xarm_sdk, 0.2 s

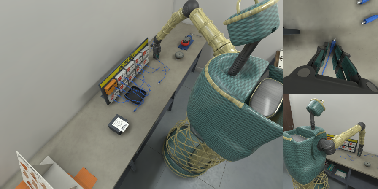R 848 -387 825, 5 -2 -100, -16 -99 1, 23. Base. Camera 13 668 1912, 43 -41 -81, -72 -69 -4
arm.set_servo_cartesian([848.2, -387.4, 824.6, 179.6, -2.8, -9.5])
arm.set_gripper_position(175)
base.move(0.0, 0.0, 0.0)

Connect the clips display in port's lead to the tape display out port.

arm.set_servo_cartesian([848.1, -387.4, 818.6, 179.6, -2.9, -9.5])
base.move(-0.1, 0.0, 0.0)
